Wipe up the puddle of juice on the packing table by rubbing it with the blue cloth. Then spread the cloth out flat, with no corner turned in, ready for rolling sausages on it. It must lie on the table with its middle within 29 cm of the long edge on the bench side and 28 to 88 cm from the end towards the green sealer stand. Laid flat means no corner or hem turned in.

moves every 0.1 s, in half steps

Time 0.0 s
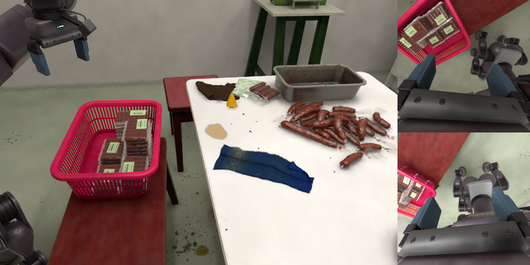C537 R388580331500600500441500419094e381551246 L422576411500600500440500420094e389561484

L500500500500500500460
L511506499500500500460e497492499
L529514500500498500460e492476497
L553524499500496500500e501472493
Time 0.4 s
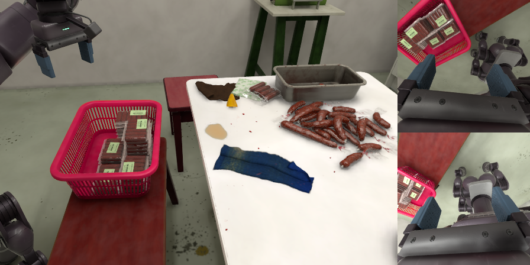C537 R388580331500600499441500419094e381551246 L426577411499600500440500420087e388559484

L575534500500494500500
L592542498500494500460
L600546496499492498473
L601546498501492497500e558506481
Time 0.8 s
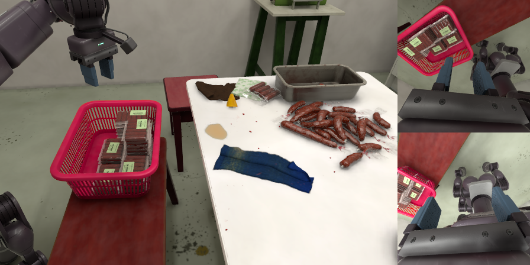C537 R388580331500600500441500419094e381551246 L444586410499600500444499417039e395556481

L601546498501492497500e560506478
L603548497500492500500
L601546498500492500500
L601546498501492497500
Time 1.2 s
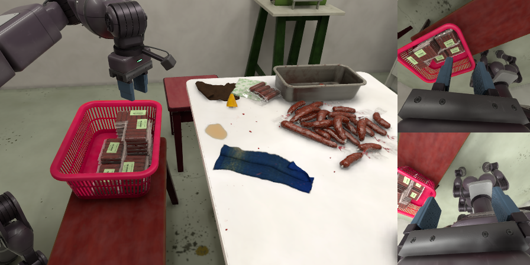C537 R388580331500600499441500419094e381551247 L464595410499600500449500414039e407557477

L602548495501492497500
L602550495499492498500
L600550496499492498500
L599550499499494498500
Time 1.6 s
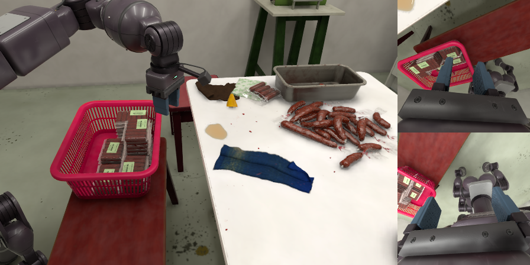C537 R388580331500600499441500419094e381551246 L482604409499600500453499412039e420558470

L600550496502494499500e562522457
L600550496502494499500e562524453
L599550495499494498500e561516446
L598552497499492498500e558508441
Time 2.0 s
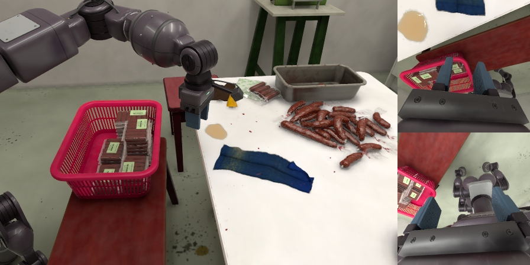C537 R388580331500600500441500419094e381551246 L502614409499600500457500410039e432562460

L598552497501492497500
L594552497501492497500
L589550495499494498500
L575540495499496498500
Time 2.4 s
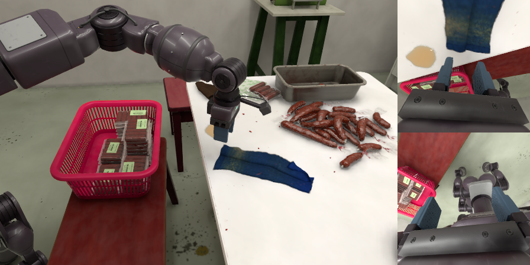C537 R388580331500600499441500419094e381551247 L523626409499600500462500408039e444564446

L556528496499496498500
L532514498
hold
hold
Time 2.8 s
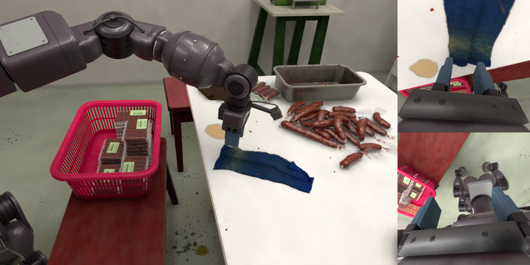C537 R388580331500600499441500419094e381551247 L528629408500600500463500407039e449566439

hold
L501504497
L504520494
L506536488
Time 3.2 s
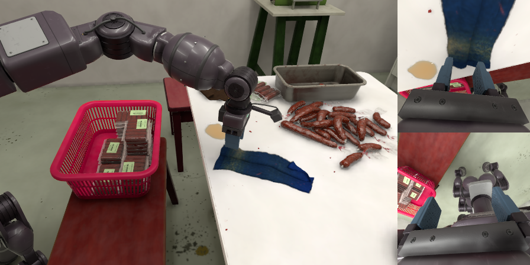C537 R388580331500600500441500419094e381551246 L529631407500600500463500407039e449566438

L507546488
L507548488502500499500
L505542493
L502534495e509502482
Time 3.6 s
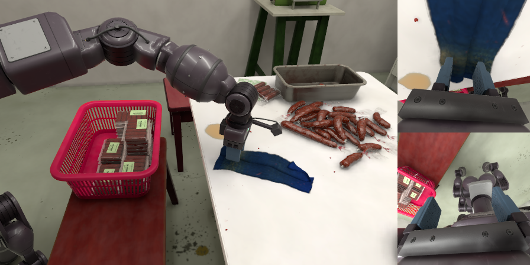C537 R388580331500600500441500419094e381551247 L530640405500600500463500407039e452568434

L500528500
L500522500
L500516500
hold
